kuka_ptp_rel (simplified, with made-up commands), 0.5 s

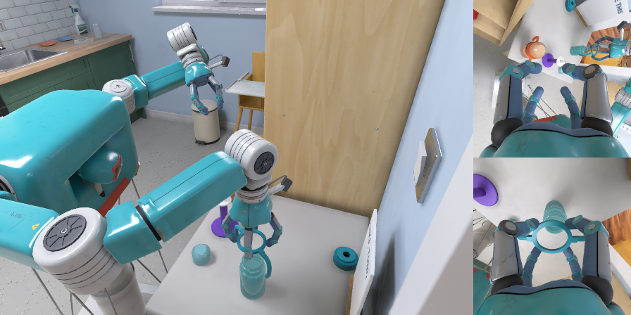R joints 93 38 -63 65 -89 102 -43, 566 -167 165, 0 0 -100, 0 -100 0, 57, tips 0 -35 123, 34 0 123, 0 35 123, -36 0 123. L joints 75 69 -24 127 -83 88 54, 401 180 299, 46 -44 -77, 76 -25 60, 46, tips 0 29 123, 30 0 123, 0 -30 123, -29 0 123. Torso joints 398. Base. Camera 630 -585 657, -17 81 -56, 98 19 -3

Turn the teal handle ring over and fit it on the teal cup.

R: PTP_REL {A1 -2.66, A2 0.58, A3 -0.74, A4 1.73, A5 -1.10, A6 -2.36, A7 0.07}
R: GRIP(42.0)
R: SET_middle({middle_x 0.0, middle_y 0.0, middle_z -0.9})
L: GRIP(45.9)
